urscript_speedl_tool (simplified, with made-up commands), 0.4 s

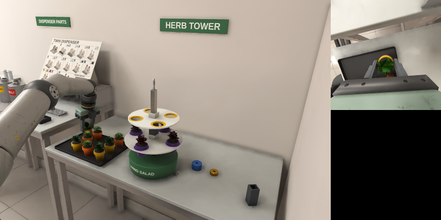R -385 508 1067, -17 98 12, 61 0 80, 45. Base. Camera 560, 1 35 94, 100 -2 0

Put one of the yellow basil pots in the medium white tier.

speedl(in_tool([0.000, -0.012, -0.164, 0.00, 0.00, 0.00]), a=5)
rq_move(161)
set_base([0.000, 0.000, 0.000])
